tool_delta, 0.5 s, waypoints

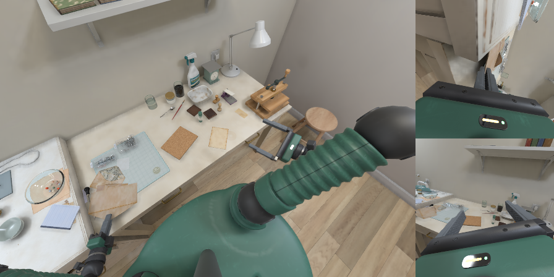R 212 541 349, -82 7 57, 52 -34 79, 110. L -481 852 60, -22 42 88, -10 -91 41, 4. Base. Camera 1638, 0 86 52, 100 0 0

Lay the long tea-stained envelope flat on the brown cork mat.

R501500499500500500500 L500497500500500500496 B500500500
